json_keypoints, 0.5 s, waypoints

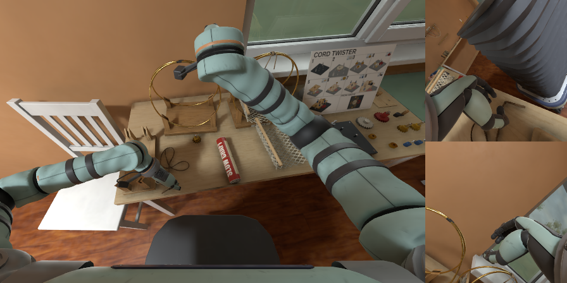R 555 4 1143, 59 0 -81, 81 2 59, 26, tips 13 20 104, 18 59 106, 4 59 105. L 295 162 790, 3 7 -100, 31 95 8, 13, tips 14 -21 90, 14 -57 91, 5 -37 62. Base. Head 0 50. Camera 132 2 1357, 54 0 -84, 0 -100 0
{"right": {"points": [483.7, 4.1, 1239.8, 536.0, 3.0, 1129.4, 573.3, 4.1, 1156.7], "thumb": [13.0, 20.1, 104.5], "index": [17.7, 59.1, 105.5], "middle": [3.7, 58.7, 104.9]}, "left": {"points": [291.9, 153.7, 909.6, 300.5, 177.8, 791.2, 290.3, 147.0, 788.7], "thumb": [14.5, -21.5, 90.2], "index": [14.3, -56.7, 91.2], "middle": [5.0, -36.5, 61.9]}, "base": [0.0, 0.0, 0.000], "head": [0.000, 0.873]}

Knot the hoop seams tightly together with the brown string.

{"right": {"points": [483.9, 3.8, 1239.7, 536.1, 2.7, 1129.2, 573.6, 3.8, 1156.7], "thumb": [13.1, 20.2, 104.5], "index": [17.6, 59.5, 105.3], "middle": [3.7, 59.0, 105.0]}, "left": {"points": [267.5, 149.0, 908.9, 296.0, 177.3, 794.8, 273.9, 156.7, 788.3], "thumb": [14.5, -22.8, 90.9], "index": [14.5, -56.4, 91.9], "middle": [5.0, -36.5, 62.6]}}
